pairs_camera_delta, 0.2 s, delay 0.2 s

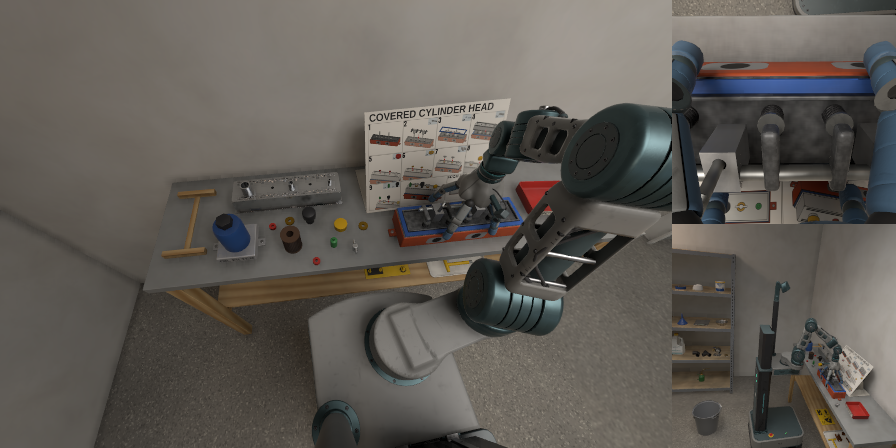R 363 -31 750, 0 54 84, -78 -53 33, 160, tips 0 -92 158, 92 0 158, 0 91 158, -92 0 158. Base. Head -10 58. Camera 696, 0 -53 -85

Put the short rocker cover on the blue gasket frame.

position x=-41 y=-35 z=-47 rotation rx=+7.4 ry=-0.6 rz=-0.2 thumb thumb_x=+0 thumb_y=+0 thumb_z=+0 index index_x=+1 index_y=+0 index_z=+0 middle middle_x=+0 middle_y=+1 middle_z=+0 ring ring_x=+0 ring_y=+0 ring_z=+0 | base forward=+0 left=+0 turn_left=+0.0
